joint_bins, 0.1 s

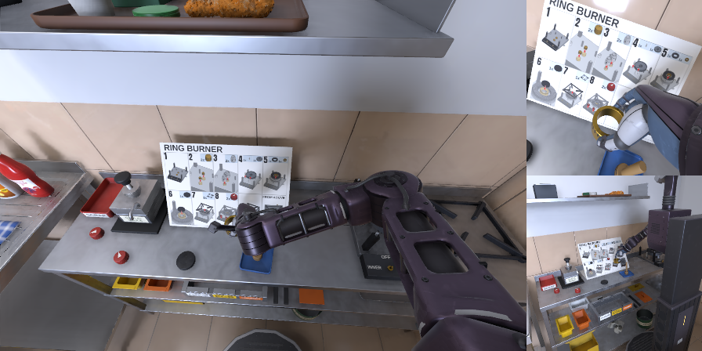R joints 74 15 -110 115 20 -76 133, 424 102 141, 5 41 -91, 99 -12 0, 35, tips 12 7 104, 13 71 105, 5 38 52, -8 35 47, -18 34 43. Torso joints 806. Base. Camera 131 3 676, 67 4 -74, 5 -100 0

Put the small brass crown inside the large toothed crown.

136 138 132 139 135 125 130 61 128 128 128 128 128 128 128 128 128 127 129 128 128 129 128 128 128 128 128
